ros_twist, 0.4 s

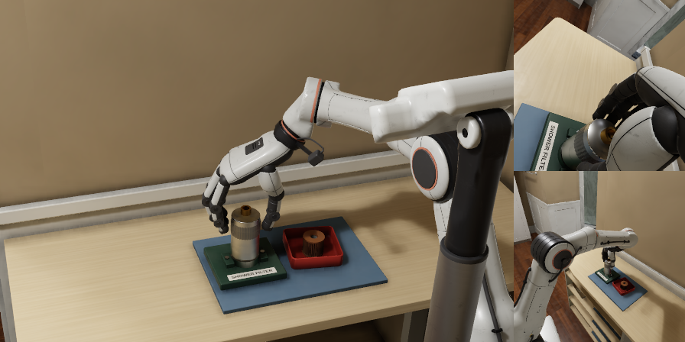R 622 262 124, 0 0 -100, 15 99 0, 65, tips 21 23 177, 30 110 178, 6 109 178, -18 111 173, -39 113 155. Base. Camera -756 547 1095, 84 -19 -52, -20 -98 3

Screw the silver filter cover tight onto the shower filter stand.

twist: {linear: {x: 0.004, y: -0.005, z: 0.000}, angular: {x: 0.02, y: -0.02, z: 1.52}}
gripper: {position: 0.065}
thumb: {thumb_x: 0.000, thumb_y: 0.000, thumb_z: 0.000}
index: {index_x: 0.000, index_y: 0.000, index_z: 0.000}
middle: {middle_x: 0.000, middle_y: 0.000, middle_z: 0.000}
ring: {ring_x: 0.000, ring_y: 0.000, ring_z: 0.000}
little: {little_x: 0.000, little_y: 0.000, little_z: 0.000}
cmd_vel: {linear: {x: 0.000, y: 0.000}, angular: {z: 0.000}}
